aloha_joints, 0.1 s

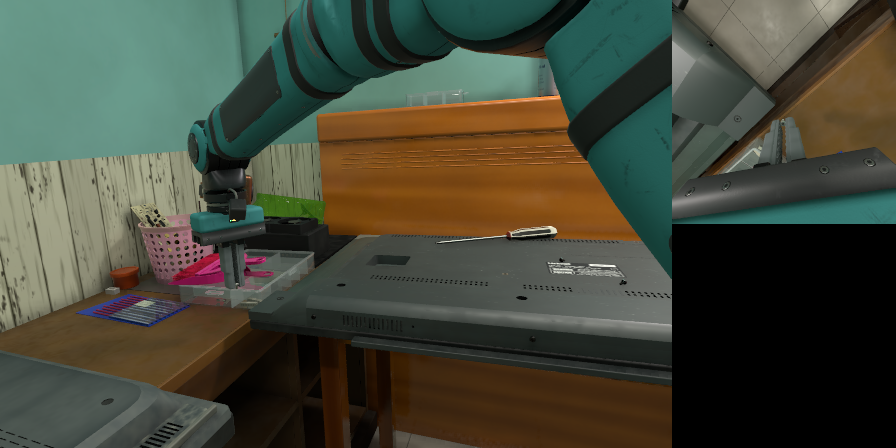R joints -12 32 74 0 74 -3, 935 181 89, 0 0 -100, -26 97 0, 7. Camera 216 289 320, 90 -38 -20, -40 -92 -5
[-0.204, 0.550, 1.295, 0.001, 1.296, -0.060, 0.06]

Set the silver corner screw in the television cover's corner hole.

[-0.186, 0.541, 1.308, -0.003, 1.292, -0.077, 0.04]
